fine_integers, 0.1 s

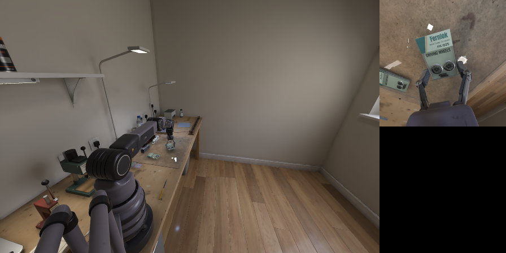R 412 464 39, -1 0 -100, 100 -2 -1, 60. Camera 31 -422 605, 51 78 -37, 84 -55 0
41210,46402,3904,-22345,-22006,144,5972

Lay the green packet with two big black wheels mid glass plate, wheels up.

41556,46861,2452,-22314,-22037,22,5690
